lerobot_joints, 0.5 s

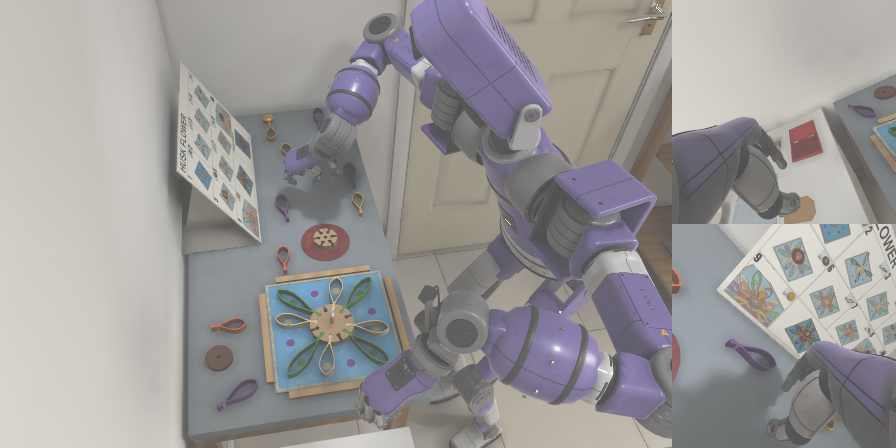R joints 124 96 -121 137 -146 82 -104, 338 -417 50, -21 -23 -95, 87 -49 -7, 24, tips 15 20 124, 15 74 125, 6 43 74, -10 40 66. L joints 124 75 -83 122 69 -74 50, 498 283 221, 0 0 -100, -100 -1 0, 20, tips 15 -22 124, 15 -71 125, 7 -43 74, -10 -40 66. Torso joints 392. Base. Camera 742 635 1106, -29 -61 -74, -90 43 -1
{"right_j1.pos": 124.5, "right_j2.pos": 95.6, "right_j3.pos": -120.7, "right_j4.pos": 137.2, "right_j5.pos": -146.3, "right_j6.pos": 81.6, "right_j7.pos": -104.3, "right_grip.pos": 25, "right_thumb_x.pos": 14.9, "right_thumb_y.pos": 19.7, "right_thumb_z.pos": 123.9, "right_index_x.pos": 14.8, "right_index_y.pos": 74.2, "right_index_z.pos": 125.2, "right_middle_x.pos": 6.0, "right_middle_y.pos": 43.3, "right_middle_z.pos": 73.7, "right_ring_x.pos": -9.8, "right_ring_y.pos": 40.0, "right_ring_z.pos": 65.7, "left_j1.pos": 124.3, "left_j2.pos": 75.1, "left_j3.pos": -83.4, "left_j4.pos": 122.0, "left_j5.pos": 69.4, "left_j6.pos": -74.2, "left_j7.pos": 49.5, "left_grip.pos": 21, "left_thumb_x.pos": 14.9, "left_thumb_y.pos": -22.1, "left_thumb_z.pos": 124.2, "left_index_x.pos": 15.2, "left_index_y.pos": -71.4, "left_index_z.pos": 125.0, "left_middle_x.pos": 6.7, "left_middle_y.pos": -43.5, "left_middle_z.pos": 73.7, "left_ring_x.pos": -9.8, "left_ring_y.pos": -40.3, "left_ring_z.pos": 65.7, "t1.pos": 392.5, "forward.pos": 0.0, "left.pos": 0.0, "turn_left.pos": 0.0}

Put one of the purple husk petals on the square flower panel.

{"right_j1.pos": 120.4, "right_j2.pos": 119.5, "right_j3.pos": -115.2, "right_j4.pos": 130.5, "right_j5.pos": -150.1, "right_j6.pos": 62.8, "right_j7.pos": -131.9, "right_grip.pos": 25, "right_thumb_x.pos": 14.7, "right_thumb_y.pos": 19.5, "right_thumb_z.pos": 123.9, "right_index_x.pos": 14.6, "right_index_y.pos": 74.2, "right_index_z.pos": 125.2, "right_middle_x.pos": 5.8, "right_middle_y.pos": 43.3, "right_middle_z.pos": 73.8, "right_ring_x.pos": -9.8, "right_ring_y.pos": 40.0, "right_ring_z.pos": 65.8, "left_j1.pos": 124.2, "left_j2.pos": 75.0, "left_j3.pos": -83.4, "left_j4.pos": 122.0, "left_j5.pos": 69.3, "left_j6.pos": -74.2, "left_j7.pos": 49.6, "left_grip.pos": 21, "left_thumb_x.pos": 15.0, "left_thumb_y.pos": -21.9, "left_thumb_z.pos": 124.2, "left_index_x.pos": 15.2, "left_index_y.pos": -71.2, "left_index_z.pos": 125.0, "left_middle_x.pos": 6.7, "left_middle_y.pos": -43.5, "left_middle_z.pos": 73.8, "left_ring_x.pos": -9.8, "left_ring_y.pos": -40.6, "left_ring_z.pos": 65.3, "t1.pos": 392.6, "forward.pos": 0.0, "left.pos": 0.0, "turn_left.pos": 0.0}
